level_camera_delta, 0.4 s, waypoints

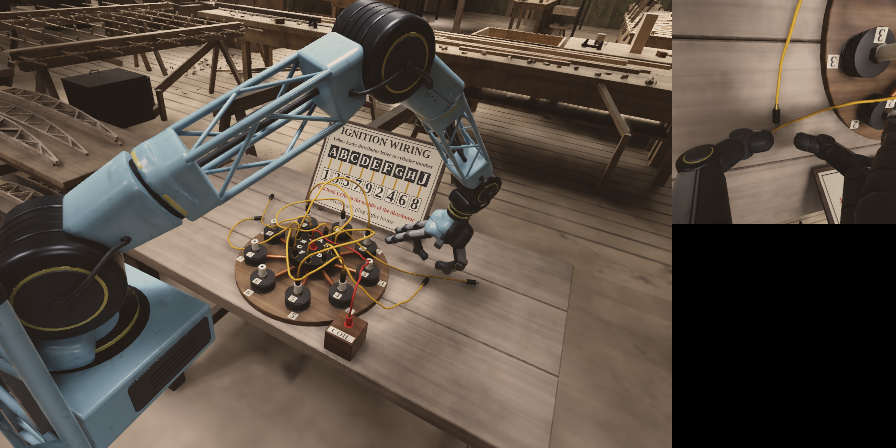R 304 682 837, -17 98 12, -80 -20 56, 24, tips 0 -25 158, 30 124 157, 0 22 160, -30 125 157. Base. Camera 1621, 3 56 83, 100 -6 0

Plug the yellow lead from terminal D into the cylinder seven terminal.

R494576494498498502499t500500500i500500500m500500500r500500500 B500500500
